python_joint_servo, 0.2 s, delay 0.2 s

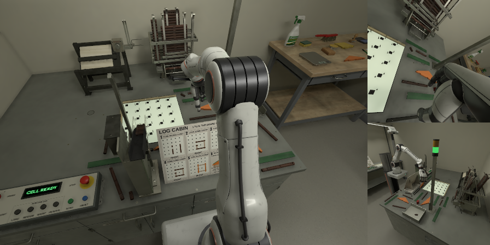R joints 3 30 90 -44 47 28, 720 -103 1010, -21 -11 -97, 88 -45 -13, 49, tips 22 18 177, 22 115 178, 9 62 105, -14 57 94, -30 56 85. Torso joints 575. Base. Head -12 47. Camera 20 140 1642, 67 -14 -73, -21 -98 0
arm.servo_j([0.057, 0.516, 1.568, -0.767, 0.827, 0.487])
arm.gripper.move(0.049)
arm.move_thumb(0.022, 0.018, 0.177)
arm.move_index(0.022, 0.115, 0.178)
arm.move_middle(0.009, 0.062, 0.105)
arm.move_ring(-0.014, 0.057, 0.094)
arm.move_little(-0.030, 0.056, 0.085)
torso.move(0.575)
base.move(0.000, 0.000, 0.000)
head.move(-0.208, 0.821)

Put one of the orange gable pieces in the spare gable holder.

arm.servo_j([0.163, 0.801, 1.292, -0.660, 0.672, 0.305])
arm.move_thumb(0.022, 0.019, 0.177)
arm.move_middle(0.009, 0.062, 0.106)
arm.move_little(-0.030, 0.055, 0.084)
head.move(-0.205, 0.819)
